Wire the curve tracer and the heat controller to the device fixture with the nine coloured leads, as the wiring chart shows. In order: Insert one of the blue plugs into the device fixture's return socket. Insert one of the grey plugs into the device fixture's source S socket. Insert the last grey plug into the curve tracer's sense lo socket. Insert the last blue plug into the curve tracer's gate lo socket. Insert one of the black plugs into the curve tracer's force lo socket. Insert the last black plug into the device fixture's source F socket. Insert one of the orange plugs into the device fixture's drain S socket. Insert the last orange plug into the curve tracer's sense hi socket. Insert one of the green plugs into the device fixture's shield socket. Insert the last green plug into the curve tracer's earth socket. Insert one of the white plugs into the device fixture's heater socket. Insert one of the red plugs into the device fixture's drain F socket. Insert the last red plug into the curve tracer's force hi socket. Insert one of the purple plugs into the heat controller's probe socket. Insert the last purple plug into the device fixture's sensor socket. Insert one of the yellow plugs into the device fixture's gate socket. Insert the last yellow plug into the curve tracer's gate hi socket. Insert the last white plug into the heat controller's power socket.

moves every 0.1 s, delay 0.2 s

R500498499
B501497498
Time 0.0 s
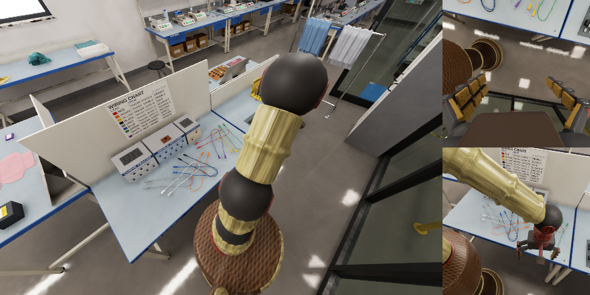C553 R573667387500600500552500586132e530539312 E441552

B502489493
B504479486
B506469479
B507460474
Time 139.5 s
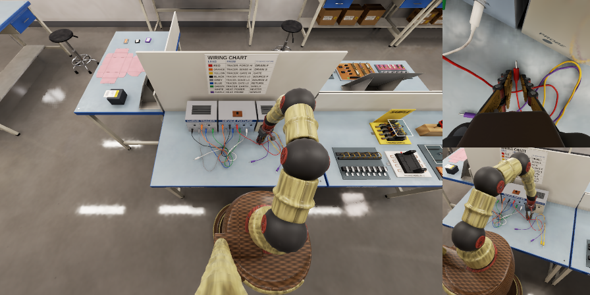C564 R575765394499600501588500547021e566605342 E500563

hold
hold
hold
hold
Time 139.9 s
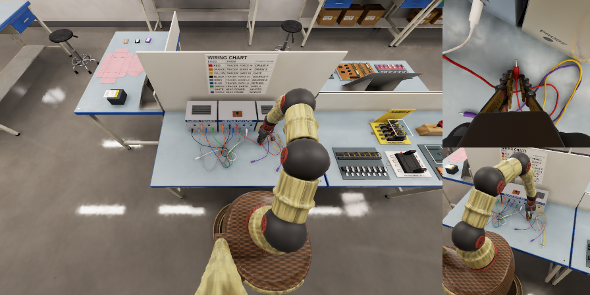C564 R576765394500600500588500547012e566605342 E500563

hold
hold
hold
hold
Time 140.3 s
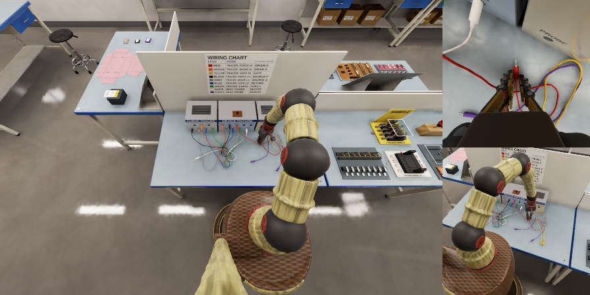C564 R576765394500600500588500547011e566605342 E500563

R500488499
R500474499
R500456500
R498448499499501500500
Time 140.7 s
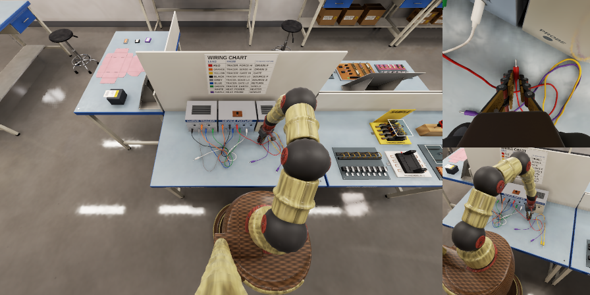C564 R575761393500600501588500547011e565601340 E500563

R486449500499503500500
R472458499499505500500
R457473499499505500500
R448486499500505500500
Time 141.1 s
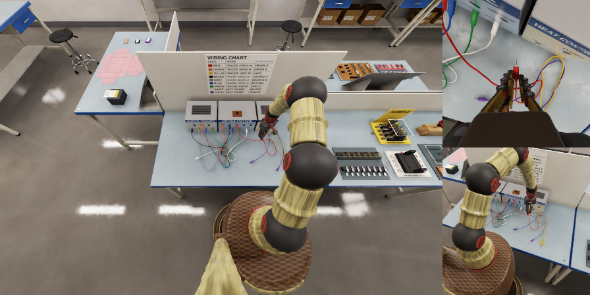C564 R570741394500600501590500543011e560585334 E500563

R444494498500506500500
R444497497500506501500
R444498497500506501500
R445498498500506501500
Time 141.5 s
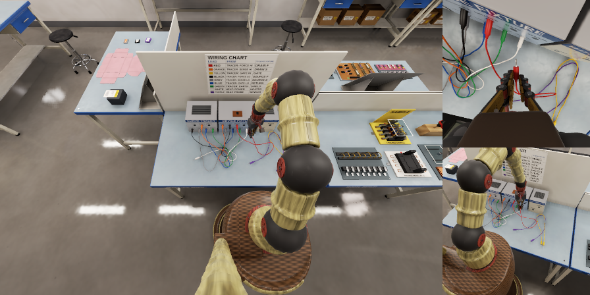C564 R547738393501600500594499535011e547582333 E500563

R445498498501505501500
R445498498501505502500
R445498497500506502500
R446498498500506501500
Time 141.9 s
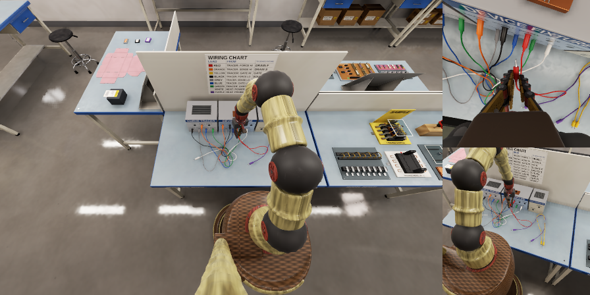C564 R523738392501600501596499527011e533582332 E500563

R446499497500506501500
R445498498500505501500
R445497498500505501500
R446498497500506501500
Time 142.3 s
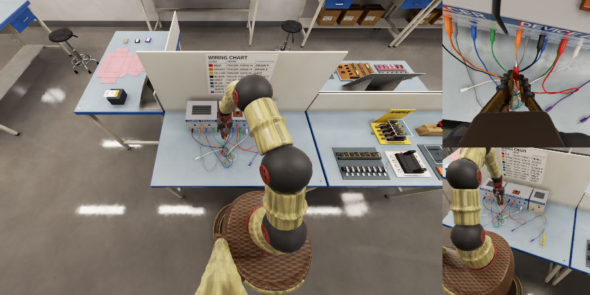C564 R499738392501600501598499519011e519584331 E500563

R446498497501506501500
R446498498501506501500
R446498498501505501500
R446499498500505501500
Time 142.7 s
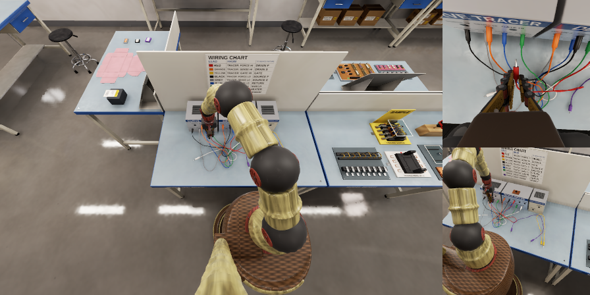C564 R476737391501600501599499510011e506588329 E500563

R447499501500504501500
R452503505
R471511517500501502500
R491517527
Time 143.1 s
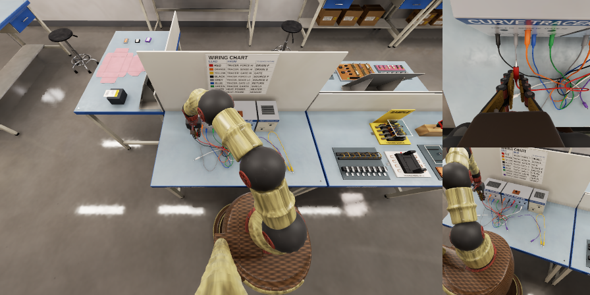C564 R453738392501600501600499505011e494596328 E500563

R503514527
R504505519
R502499508
hold
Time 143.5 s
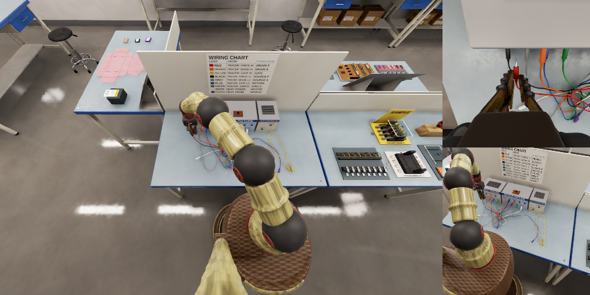C564 R451745402500600500600500504011e494607332 E500563

hold
hold
hold
hold
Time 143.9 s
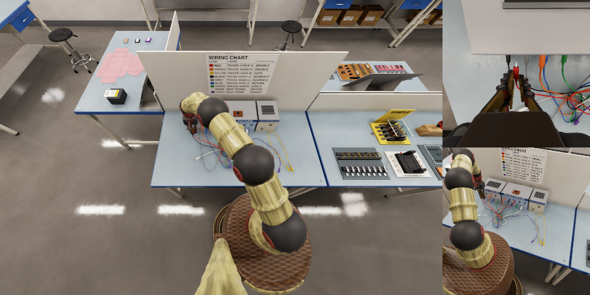C564 R451744403500600501600500504011e494607333 E500563

R502498500
R503497499
hold
hold
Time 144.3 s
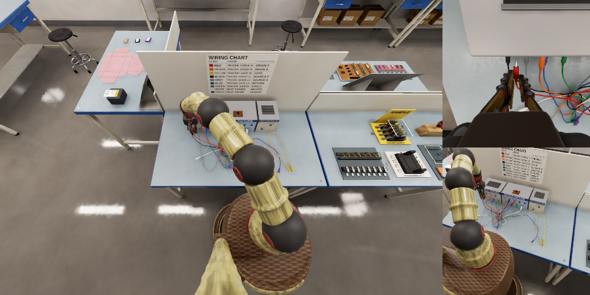C564 R451745403500600501600500504011e494607333 E500563

hold
hold
hold
hold
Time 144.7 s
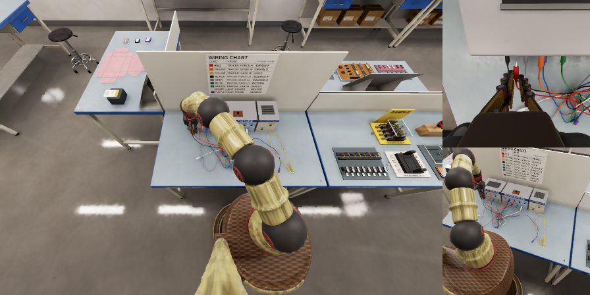C564 R451745403500600501600500504011e494607333 E500563

hold
hold
hold
hold
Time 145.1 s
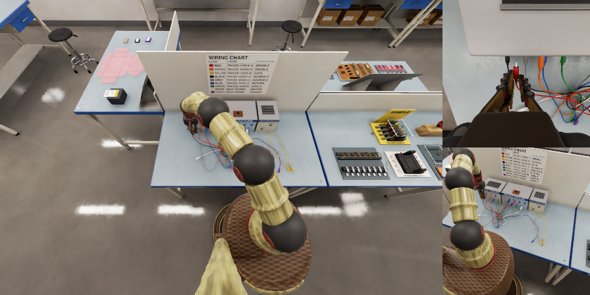C564 R451745403500600501600500504011e494607333 E500563

R502497503
R502496506
R502497507
R501497507501501500500
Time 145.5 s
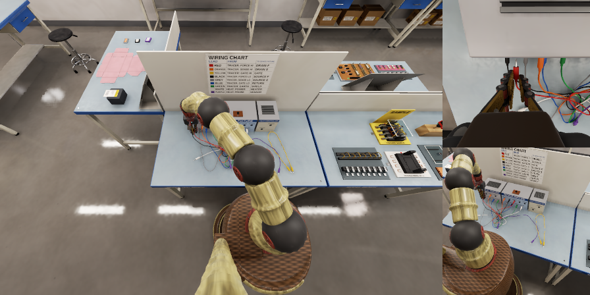C564 R451744405500600501600500504011e494608334 E500563

R501497507
R501497505
R501498503
hold
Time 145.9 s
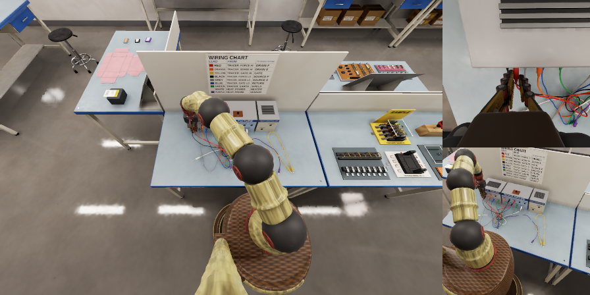C564 R451744408500600501600500503011e495610335 E500563

R501498501
hold
hold
hold
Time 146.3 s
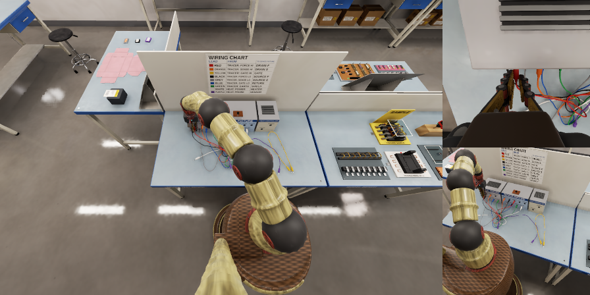C564 R451744408500600501600500503011e495610335 E500563

R501497506
R501495511
R501493515
R501492514
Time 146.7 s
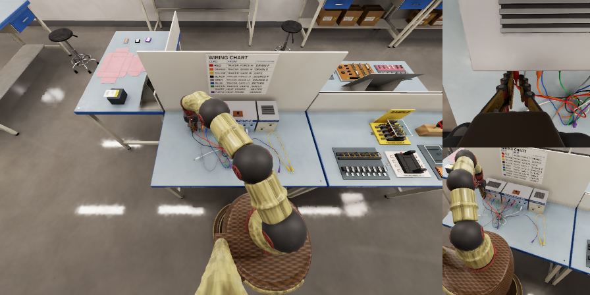C564 R451744410500600500600500504011e495612337 E500563

R501495508
R500498499
R500499498
hold
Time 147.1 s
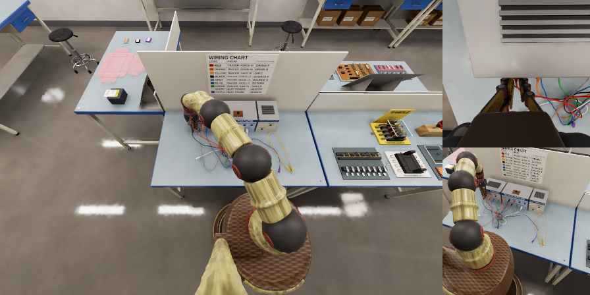C564 R452744412500600501600500503011e495613337 E500563

R501498499
hold
R501498499500500500515
hold
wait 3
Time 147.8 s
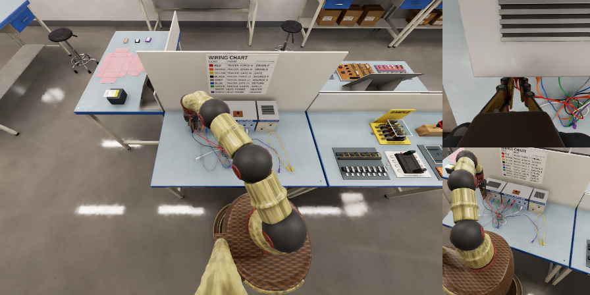C564 R451744411500600502600500503011e495612336 E500563

hold
hold
hold
R501496497
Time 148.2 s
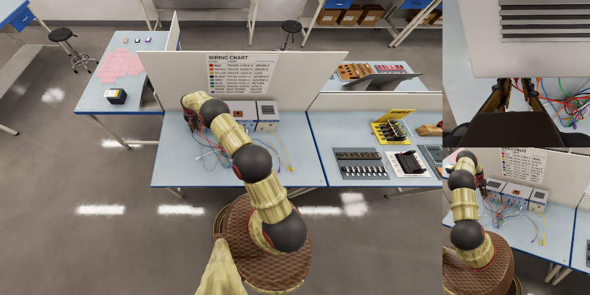C564 R451744411500600502600500503026e495612336 E500563

R501487493
R502478486
R509475472500504500500
R517481461500509500500
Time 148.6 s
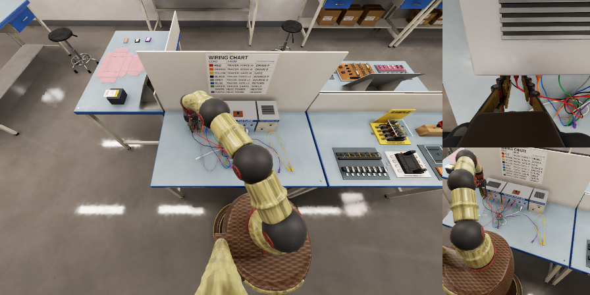C564 R451741409500600502600500503026e495606334 E500563

R525490461500521500500
R530498467499533500500
R532504472498539500500
R531505474498541500500
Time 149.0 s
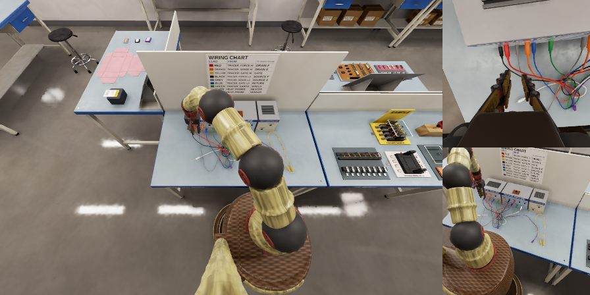C564 R459735395500600503598501481026e499591328 E500563

R531505474499541500500
R531504474499541500500
R531504473499541500500
R531504474499542500500
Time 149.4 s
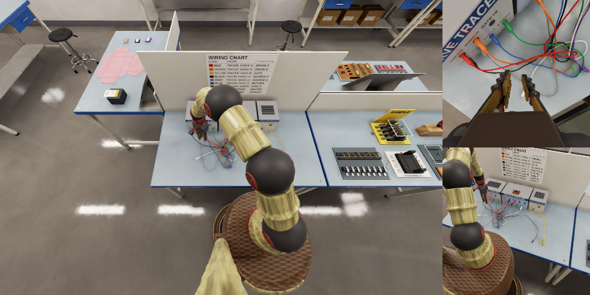C564 R472738383500600501569501428026e504585325 E500563

R531505475500542500500
R531505475500541500500
R531505474499541500500
R531504474499541500500
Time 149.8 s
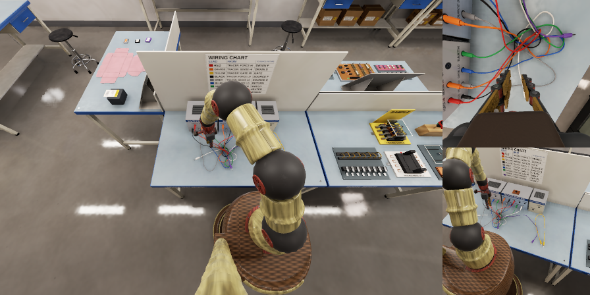C564 R485741373500600501514501401026e510581323 E500563

R531505474500541500500
R531505475500541500500
R531506474500541500500
R531506474500539500500
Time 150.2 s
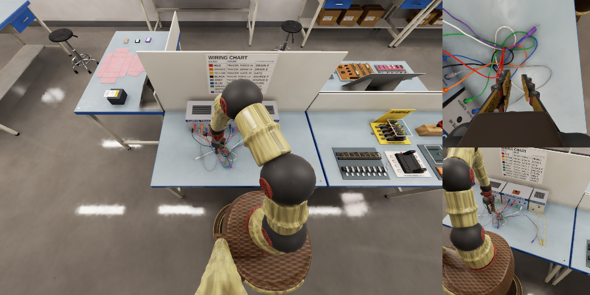C564 R498743362500600500454500411026e516579322 E500563

R531507474500532500500
R530509475500523499500
R523509481500512499500
R514508488
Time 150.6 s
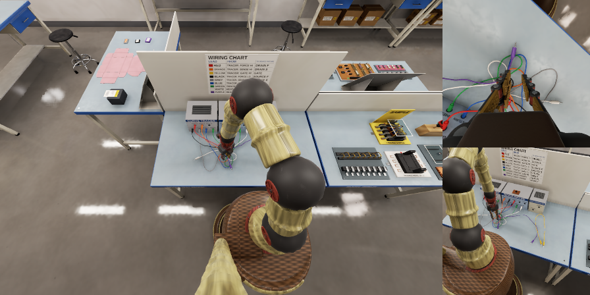C564 R511747352500600501415500447026e522578321 E500563

R507504494
R503501497
R501499499500500500500
hold
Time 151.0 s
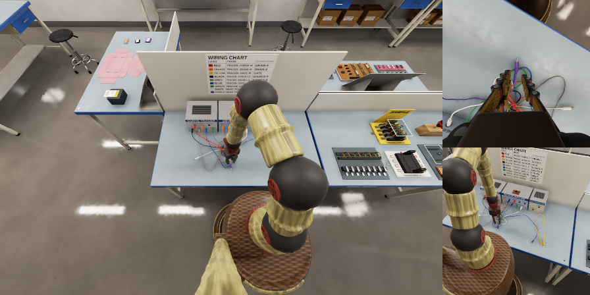C564 R516750347500600500412500453026e523580322 E500563

R501498499
hold
hold
R500498499
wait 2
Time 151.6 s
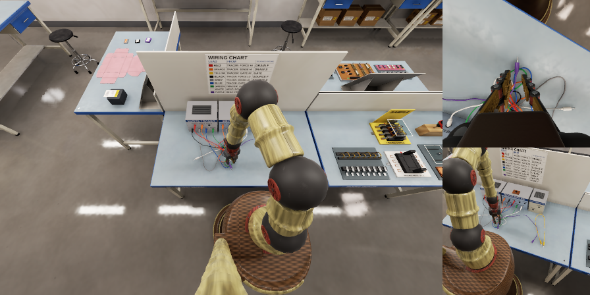C564 R516750347500600500412500453026e523580322 E500563

hold
R502508497501500501495
R502518496503500502500
R503525496504501503500
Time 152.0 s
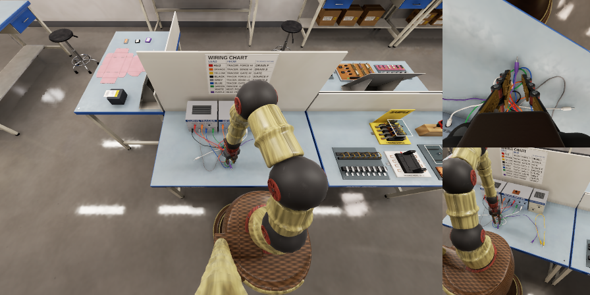C564 R515752347500600501412500453026e523581323 E500563

R502526499505501503500
R502521498
R501514498e500517503
R501507500
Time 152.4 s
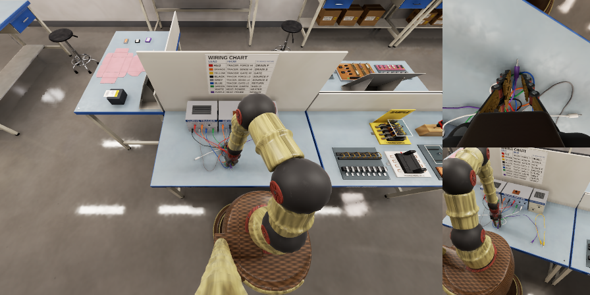C564 R516763346497600506411500453021e525592319 E500563

hold
R501502499501500500490
R501502499501500500490
R502503500500500500491
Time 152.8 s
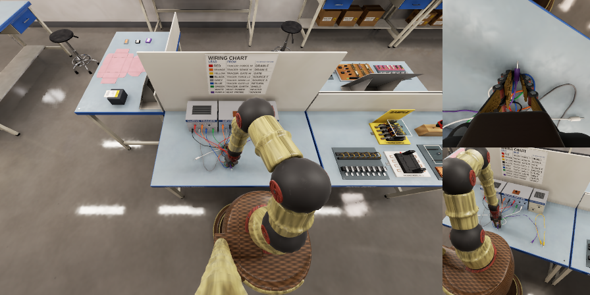C563 R516764347496600506412499453018e525594320 E500563

R502502499500500499493
R502502499501500499494
R502502498501500500494
hold
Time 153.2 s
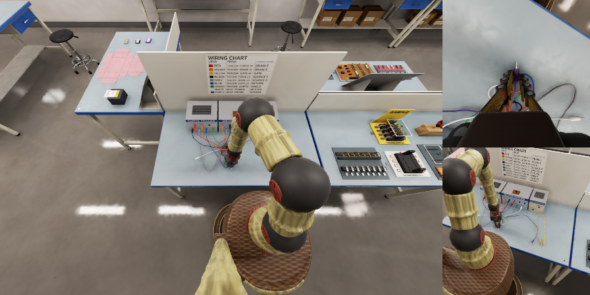C563 R516764347497600506412500453012e525594321 E500563

hold
R502502499
hold
hold
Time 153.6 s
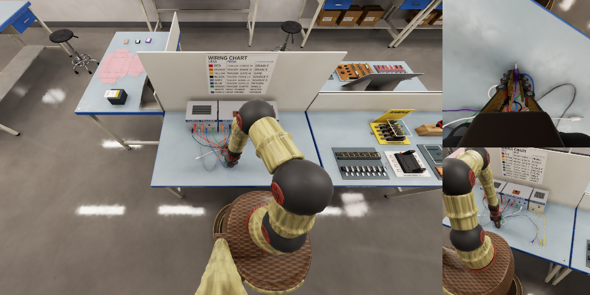C563 R516764347496600507412500453011e526594320 E500563

hold
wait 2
R503490498
R506477499500498499500
R513465505499491499500
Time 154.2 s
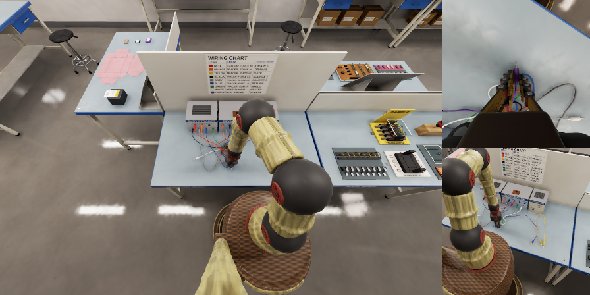C563 R516764347496600506412500453011e526593320 E500563

R520459511498482499500
R525462516498473499500
R528469517497465498500
R531476519497461496500
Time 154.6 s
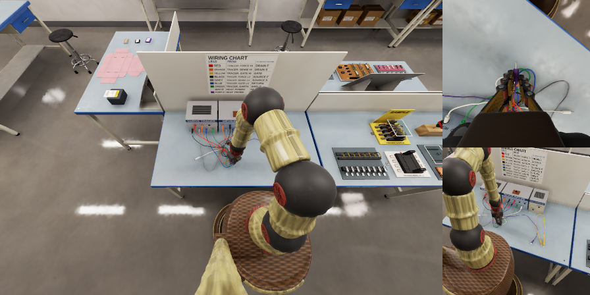C564 R522750350496600505422500438011e532579319 E500563

R532481522498461496500
R533486523499461496500
R535489523500460496500
R536491523500460496500
